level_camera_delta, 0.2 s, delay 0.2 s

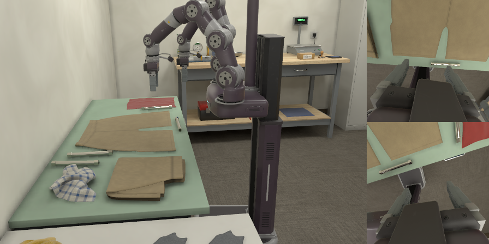R 0 372 1901, 0 100 0, 2 0 100, 94. L -153 350 1586, 0 100 0, 2 0 100, 94. Base. Camera 759, -1 32 95, 100 2 0

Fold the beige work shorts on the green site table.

R501500502 L500500502500500500500 B556435372
